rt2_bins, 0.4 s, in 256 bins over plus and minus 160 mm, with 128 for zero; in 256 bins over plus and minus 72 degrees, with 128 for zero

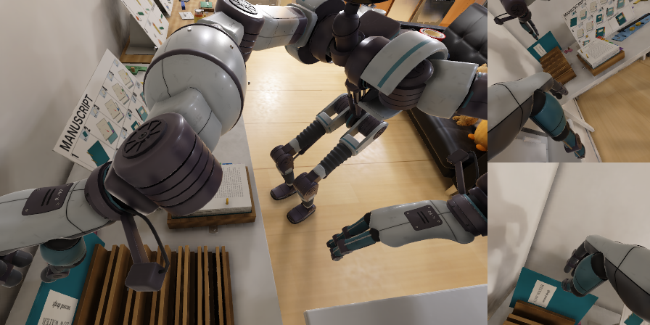R 995 287 273, 43 -3 -90, 82 -41 40, 16, tips 22 40 153, 30 76 155, 5 76 155. L 475 479 156, 0 0 -100, -92 39 0, 119, tips 22 14 152, 30 -130 154, 6 -130 154. Base. Camera 820 481 614, -37 -52 -77, -86 50 8

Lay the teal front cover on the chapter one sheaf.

0 128 128 109 128 128 128 220 128 128 128 128 128 128 128 128 128 128 128 128 128 128 128 0 128 128 128 128 128 128 128 128 128 128 128 128
